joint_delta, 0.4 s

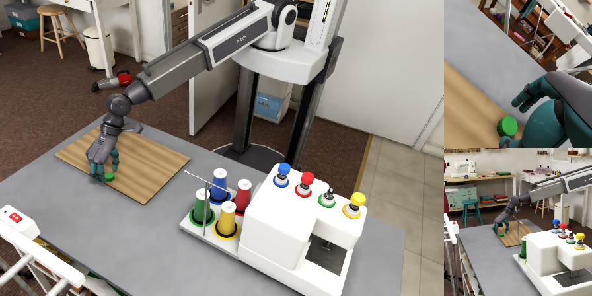R joints 17 73 204 23 -41 -38, 787 -161 39, 1 0 -100, 99 14 1, 46, tips 15 17 122, 24 78 123, 7 78 123, -9 32 78, -18 32 71. Torso joints 694. Base. Camera 1201 523 798, -65 -39 -65, -56 82 6

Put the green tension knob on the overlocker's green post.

R500488504506511493500t499500500i500500500m500499500r500500499l501500500 B500500500
